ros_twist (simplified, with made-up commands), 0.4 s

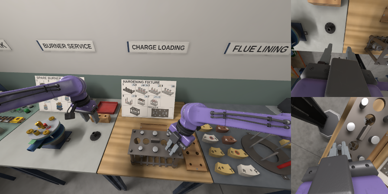R 334 -95 1020, -24 29 -93, 79 62 -1, 16. L 441 310 1067, 0 0 -100, -12 -99 0, 47. Base. Camera 136 6 1483, 77 5 -63, 7 -100 0

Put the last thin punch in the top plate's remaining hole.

right_twist: {linear: {x: -0.001, y: 0.000, z: 0.004}, angular: {x: 0.00, y: 0.00, z: 0.00}}
right_gripper: {position: 0.026}
left_twist: {linear: {x: 0.000, y: 0.000, z: 0.000}, angular: {x: 0.00, y: 0.00, z: 0.00}}
left_gripper: {position: 0.047}
cmd_vel: {linear: {x: 0.000, y: 0.000}, angular: {z: 0.000}}
